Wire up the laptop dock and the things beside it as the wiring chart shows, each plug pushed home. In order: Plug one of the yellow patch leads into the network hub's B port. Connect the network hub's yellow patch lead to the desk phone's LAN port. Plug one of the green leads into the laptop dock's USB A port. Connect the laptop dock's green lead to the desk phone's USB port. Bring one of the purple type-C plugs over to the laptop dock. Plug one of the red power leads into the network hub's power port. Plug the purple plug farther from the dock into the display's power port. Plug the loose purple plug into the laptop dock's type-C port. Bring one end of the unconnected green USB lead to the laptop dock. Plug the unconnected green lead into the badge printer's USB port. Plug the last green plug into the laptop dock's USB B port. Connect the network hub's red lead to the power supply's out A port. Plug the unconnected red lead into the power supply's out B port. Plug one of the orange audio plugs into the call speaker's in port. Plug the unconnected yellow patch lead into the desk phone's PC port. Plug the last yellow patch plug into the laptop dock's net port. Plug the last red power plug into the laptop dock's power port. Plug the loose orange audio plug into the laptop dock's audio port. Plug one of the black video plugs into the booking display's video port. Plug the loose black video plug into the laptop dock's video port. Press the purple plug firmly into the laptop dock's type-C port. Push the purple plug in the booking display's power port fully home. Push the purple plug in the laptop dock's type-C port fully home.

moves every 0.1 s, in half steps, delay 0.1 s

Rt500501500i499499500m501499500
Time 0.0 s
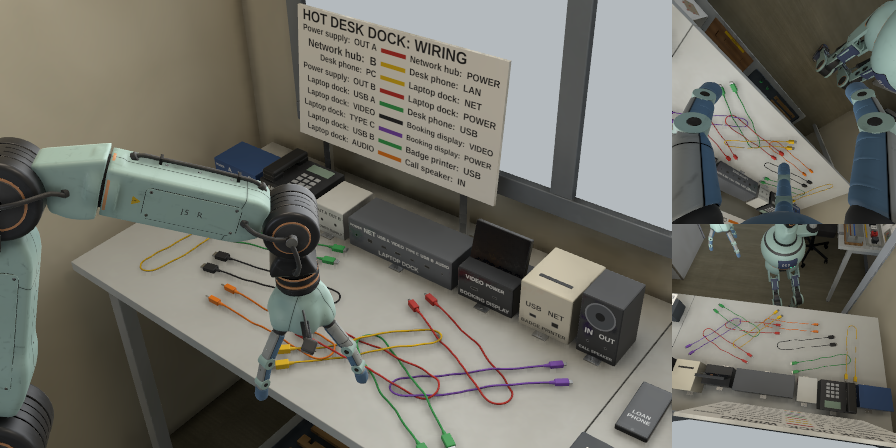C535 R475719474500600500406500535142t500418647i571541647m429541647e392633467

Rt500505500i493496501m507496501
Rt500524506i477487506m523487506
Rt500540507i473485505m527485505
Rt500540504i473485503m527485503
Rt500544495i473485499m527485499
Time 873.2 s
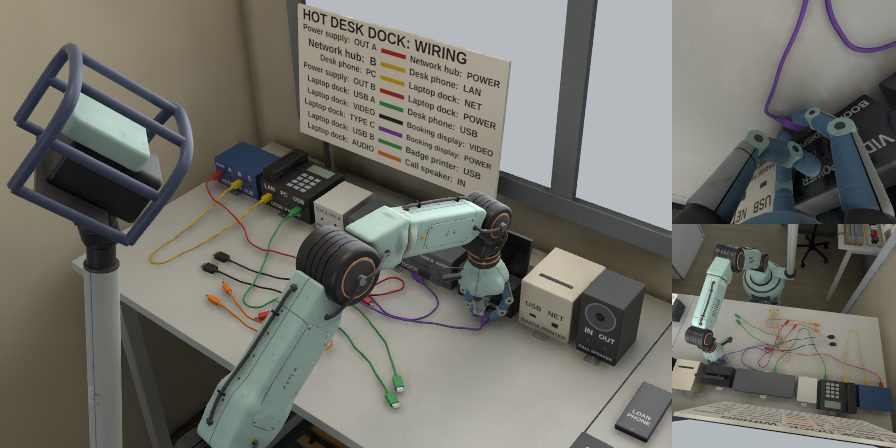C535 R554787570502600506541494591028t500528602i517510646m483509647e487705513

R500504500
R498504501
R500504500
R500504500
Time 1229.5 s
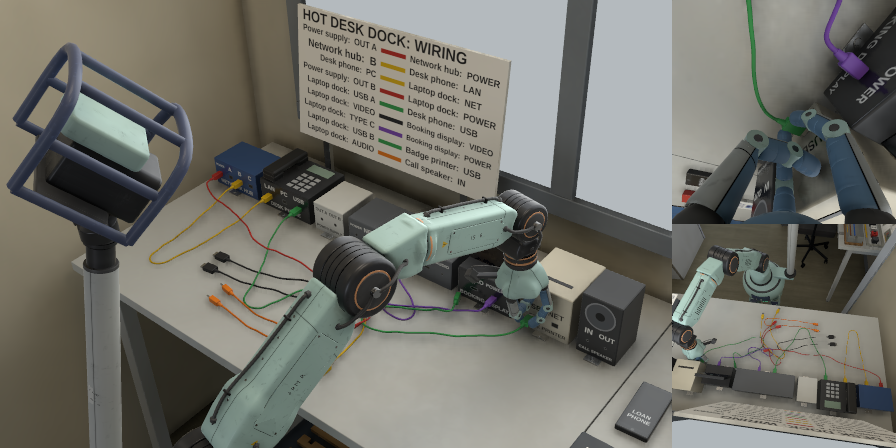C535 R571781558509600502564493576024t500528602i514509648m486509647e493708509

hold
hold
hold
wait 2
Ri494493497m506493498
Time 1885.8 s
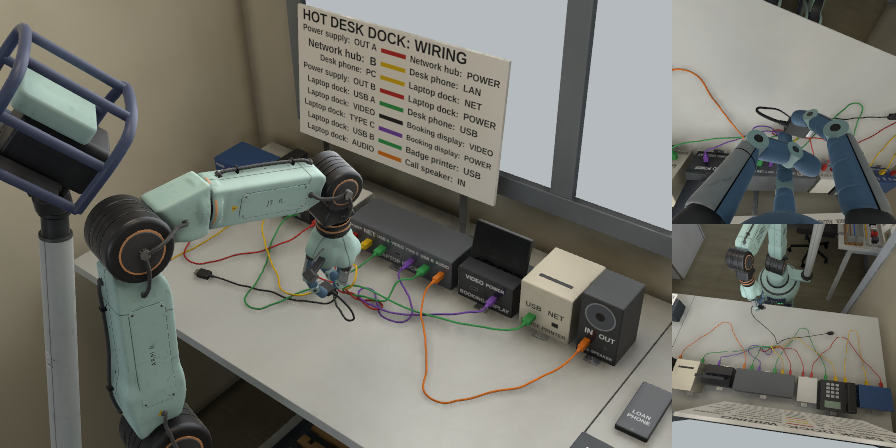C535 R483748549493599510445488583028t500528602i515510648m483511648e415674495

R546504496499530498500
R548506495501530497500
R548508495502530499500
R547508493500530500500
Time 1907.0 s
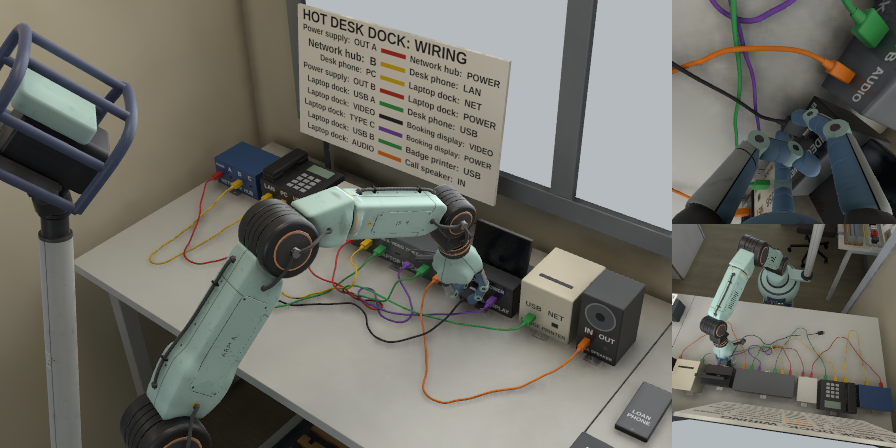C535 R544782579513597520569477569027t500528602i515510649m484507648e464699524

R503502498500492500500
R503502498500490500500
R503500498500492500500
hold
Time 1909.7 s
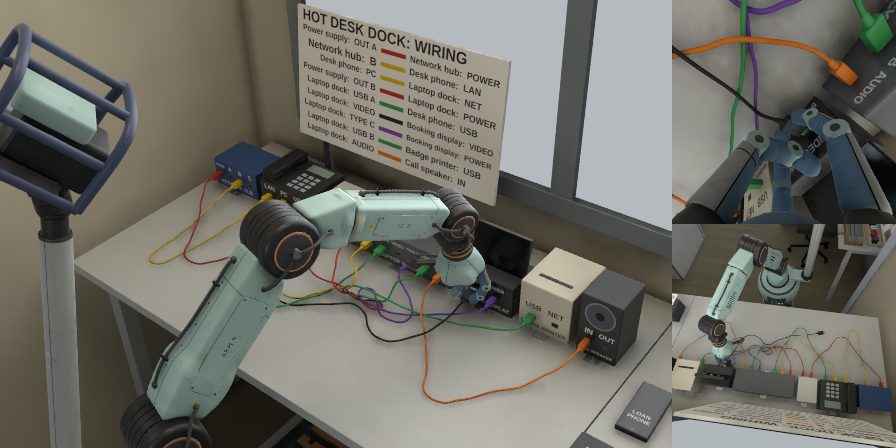C535 R545782579513597523561474575026t500528602i516509649m484505647e464699524

R500502504500504500500
R500502504502506499500
R500500504502508499500
R499500505500508500500
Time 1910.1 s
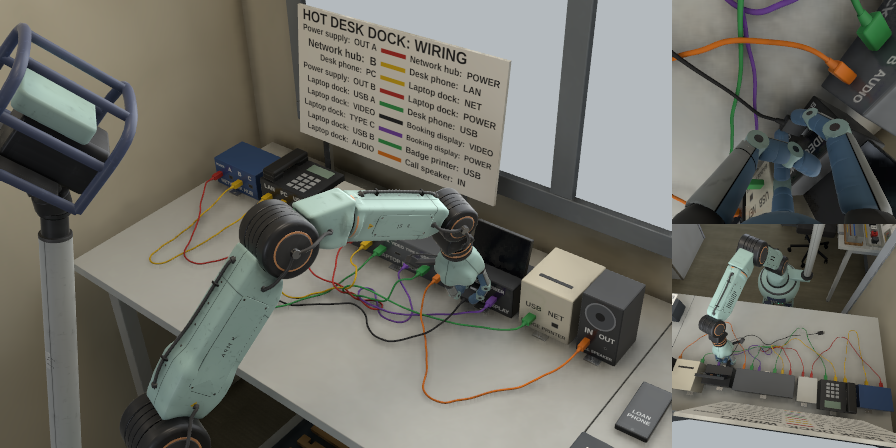C535 R545782579514596523563474573026t500529602i516509649m484505647e464699524

R499500505500506500500
R502500503502502499500
R504500502502498499500
R504500502502494499500
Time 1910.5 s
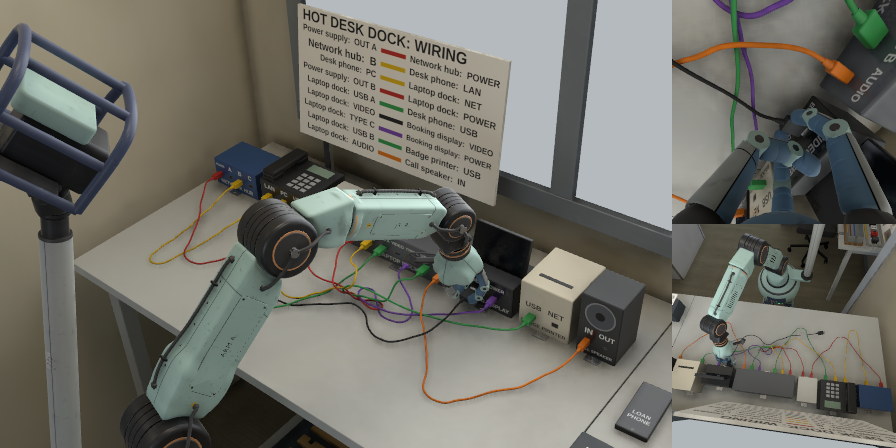C535 R545782580514596523565473571026t500528602i516509649m484505647e464698524

R505500501502494499500
R505500501501494497500
R504500502499494498500
R502500503500500500500
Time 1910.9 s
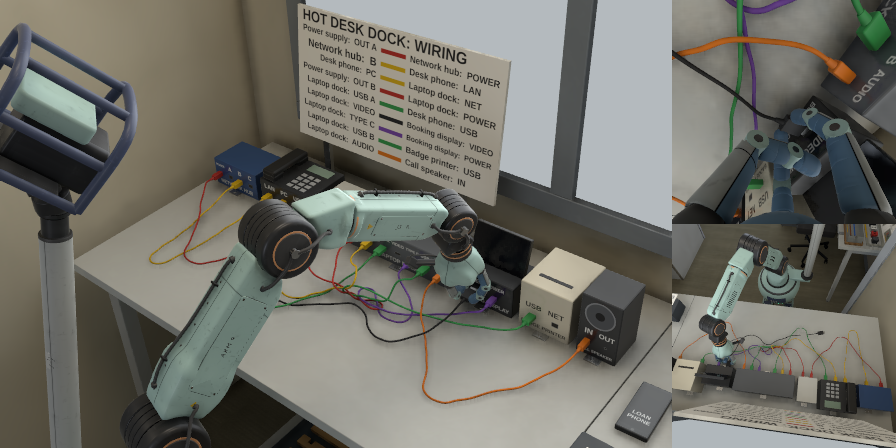C535 R545782579514596524561473574026t500529602i516509649m485504647e464698523

R502502503502504499500
R500500504502506499500
R499500505500508500500
R499500505500508500500
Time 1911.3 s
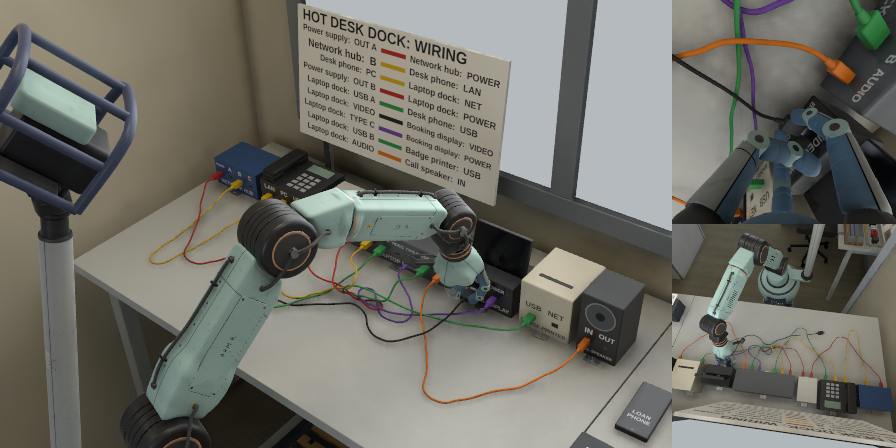C535 R545782580515596524564472572026t500529602i516509649m485504647e464698523

R500500504
hold
R504500502500496500500
R505500501500494500500
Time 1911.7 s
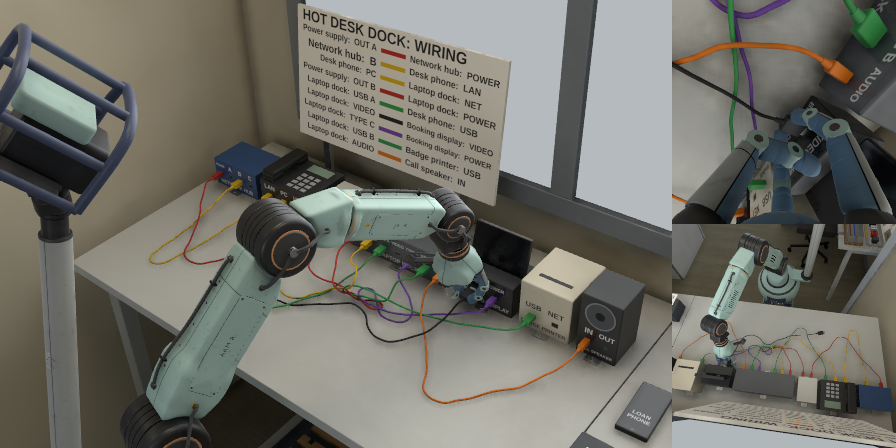C535 R545782580515596523565473571025t500528602i516509649m485504647e463698523

R504500500502496499500
hold
R502500503500500500500
hold
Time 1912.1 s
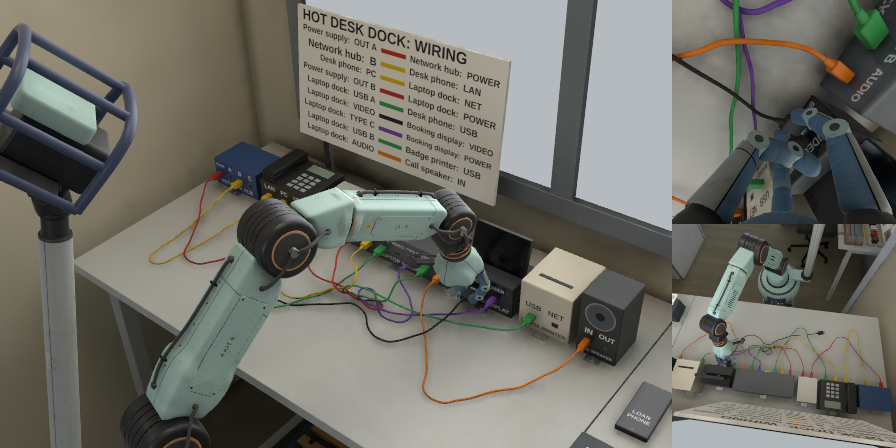C535 R545782580515596524563472572025t500529602i516509649m485504647e463698523

hold
hold
R504500502500498500500
R504500502500494500500
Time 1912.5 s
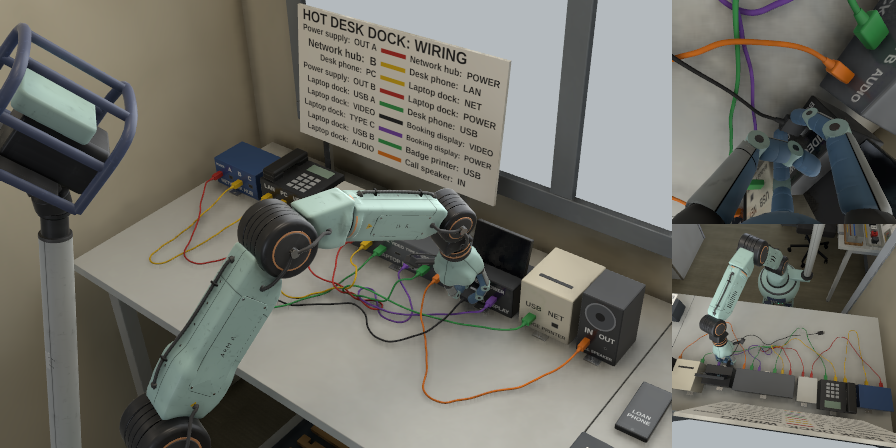C535 R545782580514596524563473573025t500528602i516509649m485504647e464698523

R505500501502492499500
R505500501502494499500
R504500502500500500500
R502500503500506500500
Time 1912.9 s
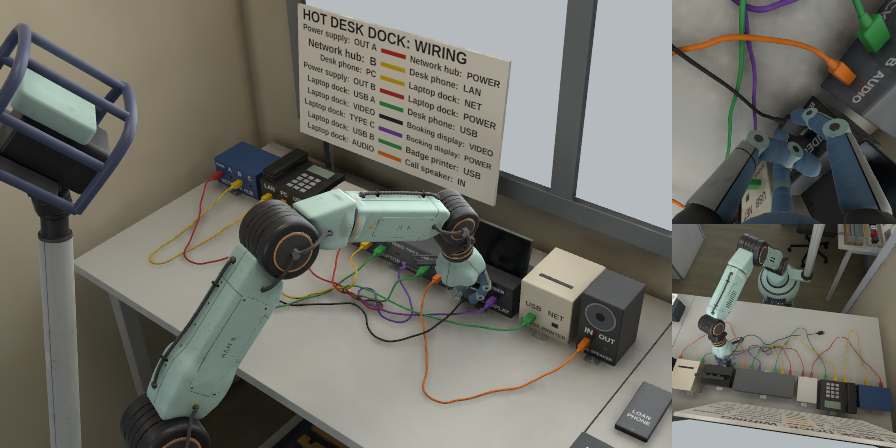C535 R545782579513596525560472575025t500529602i516508649m485504646e464699523

R500502504499506498500
R500500507499506498500
R500500507502508499500
R501500506502508499500
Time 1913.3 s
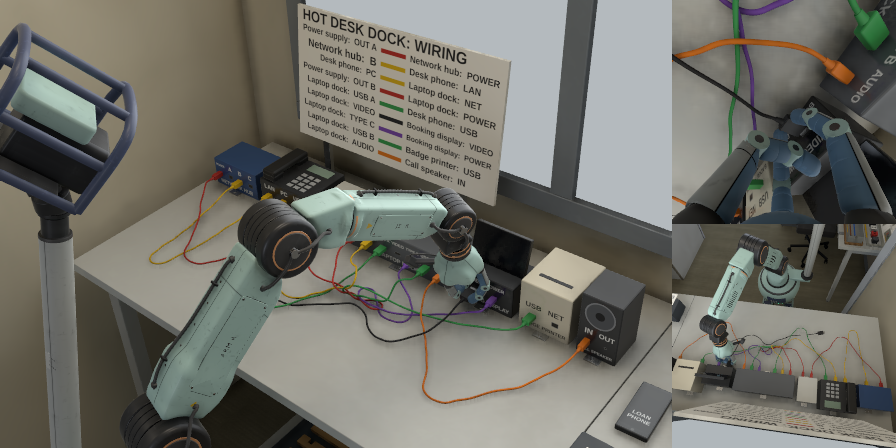C535 R545782580515596523563473572025t500528602i516508649m485503646e464698524

R502500503500500500500
R505500501500494500500
R507500500500492500500
R505500501500490500500
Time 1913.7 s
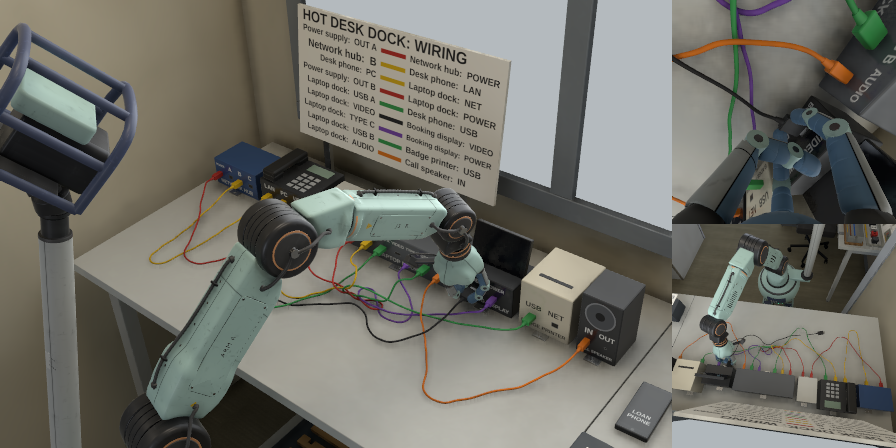C535 R545782580514596524563473573025t500529602i516508649m485503646e464698524

R505500501500490500500
R505500501502492499500
R505502504502498499500
R503502505500504500500
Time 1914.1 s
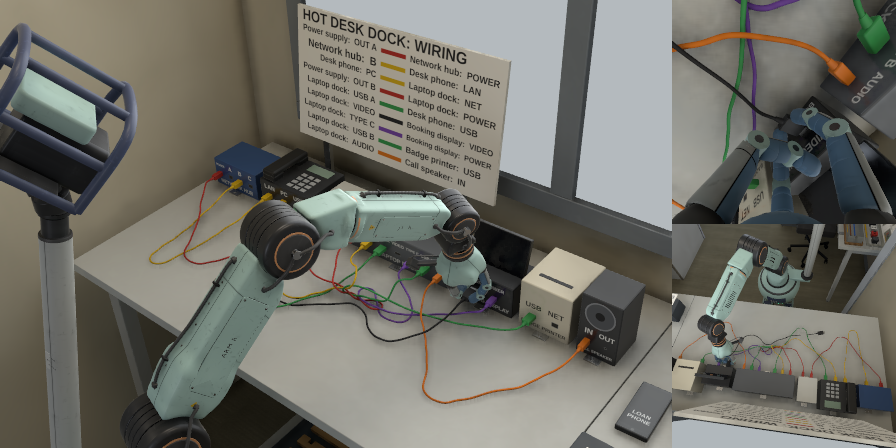C535 R546782580513596525558472576025t500529602i516508649m485503646e464699523

R501502506500508500500
R500500504500508500500
R499500505500508500500
R500502507502508499500
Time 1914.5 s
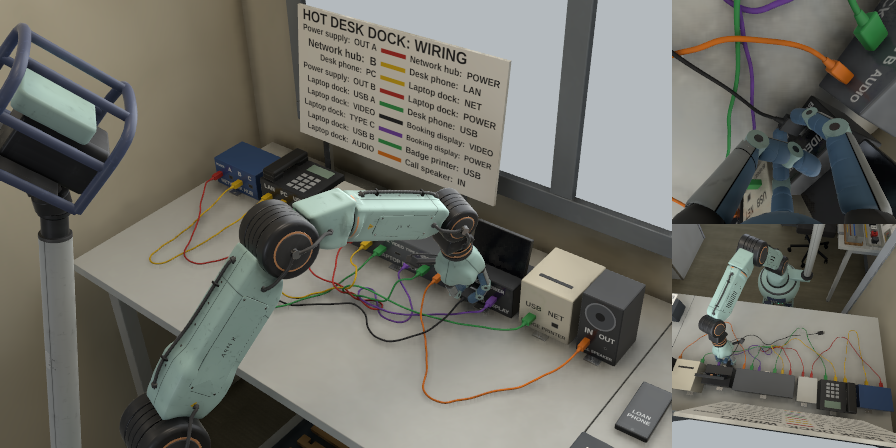C535 R545782580514596524562473573025t500528602i516508649m485503646e464699524

R502500503501502497500
R505500501499496498500
R505500501500492500500
R505500501500492500500
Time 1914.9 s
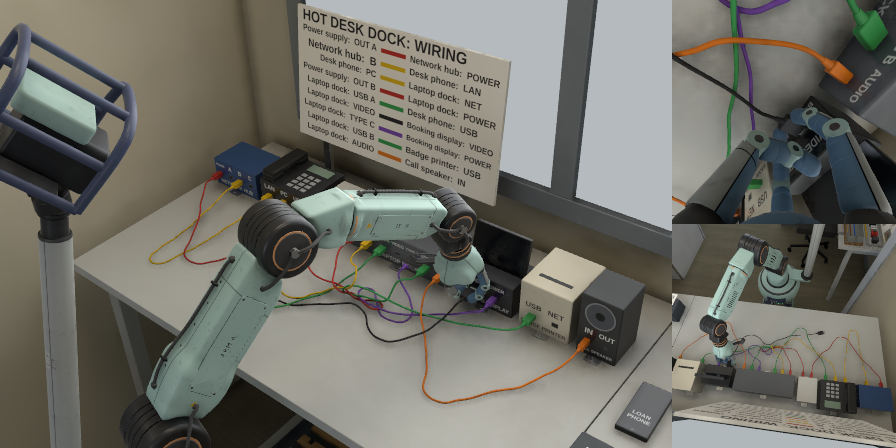C535 R545782580514596524562473574025t500529602i516508649m485503646e464699524

R504500502500498500500
hold
hold
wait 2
R504502502502498499500
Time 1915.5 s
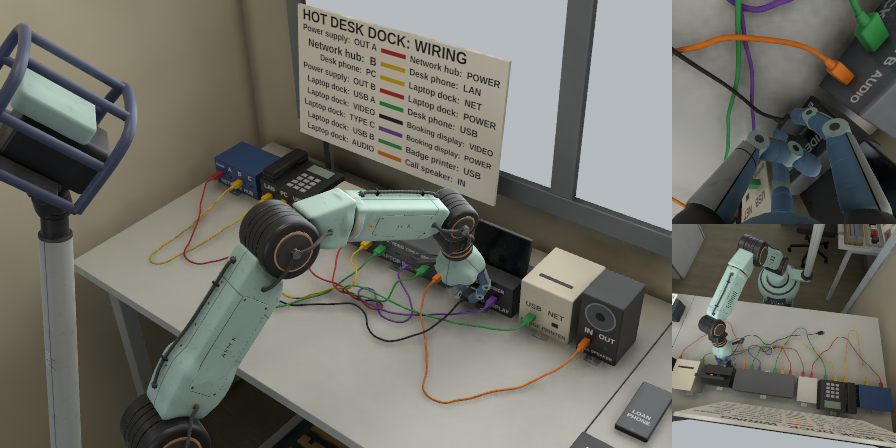C535 R545782580514596524561473575025t500529602i516508649m485503646e464699524

R505502501502494499500
R505500501500494500500
R505500501500494500500
R504502502502500499500
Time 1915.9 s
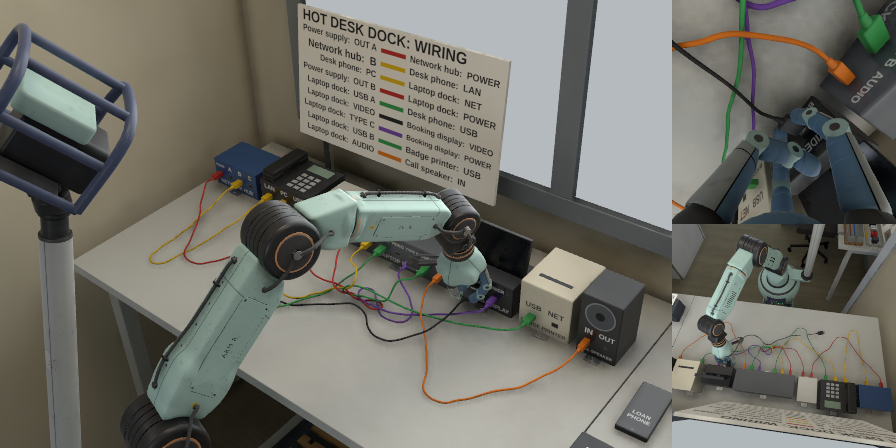C535 R546782580513596525558472577025t500528602i516508649m485503646e465699523

R500502504502506499500
R499500505500508500500i494499497m502507501
R501500506500508500500i490498495m503512501
R501500506502510499500i486497493m505516501
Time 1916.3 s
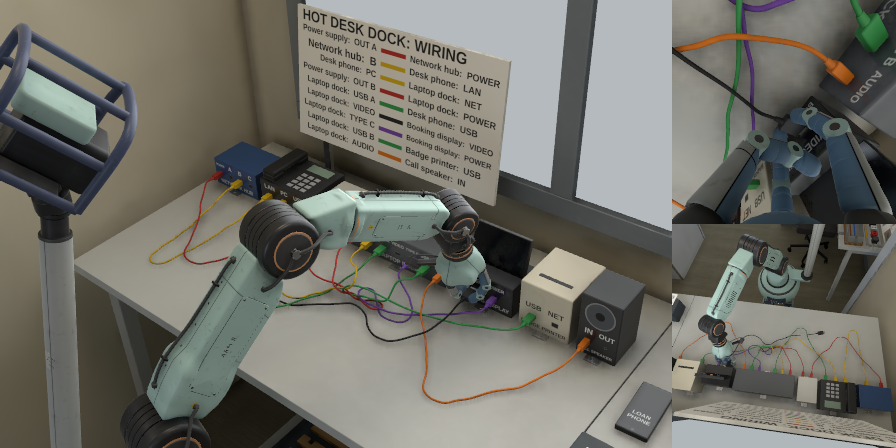C535 R546782580514596525560472575026t500529602i516507648m484504647e464699523

R499500505501508497500i483498491m509516498
R499500503499500498500i482499491m514510496
R501500502500494500500i484501494m519501493
R502500499503492501500
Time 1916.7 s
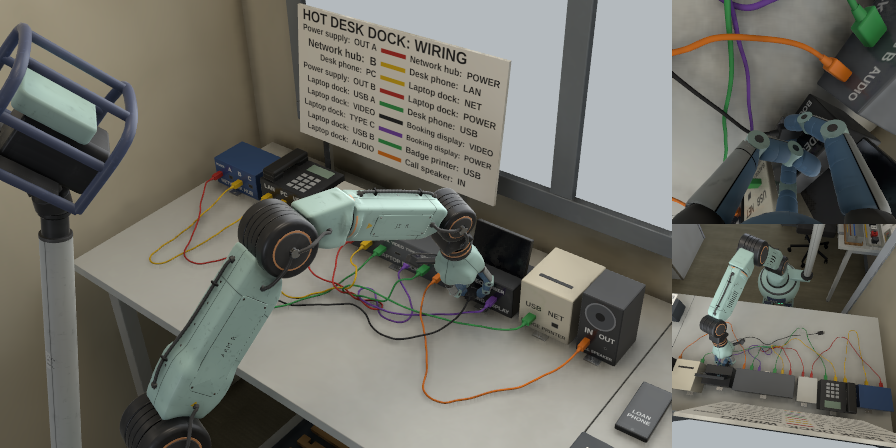C535 R546782580515596524562471573028t500528602i507504643m480521650e464698524

R503500501502490499500i506503504
R503500501500488500500i510506506
R503500501500490500500i512508506
R499500503500498500500i507509504
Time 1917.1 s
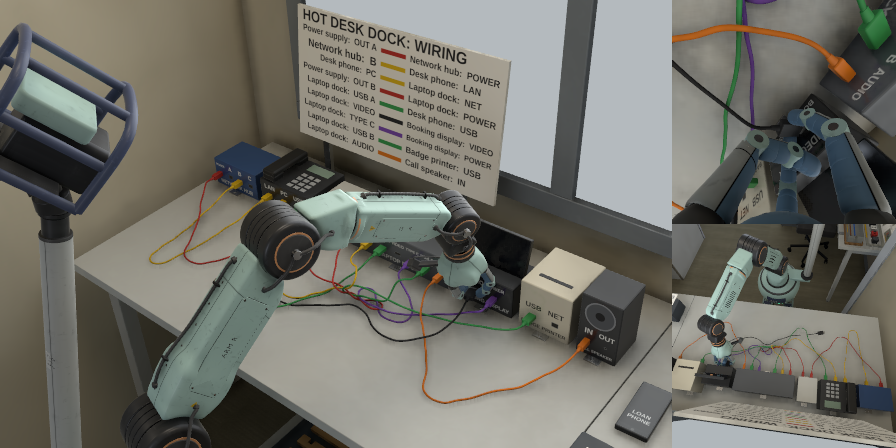C535 R547782580514596526557471577031t500529602i517507649m485518648e464699523

R496500505500504500500i497506500
R498500504500506500500i487501496m509500496
R498500504500508500500
R498500504500510500500
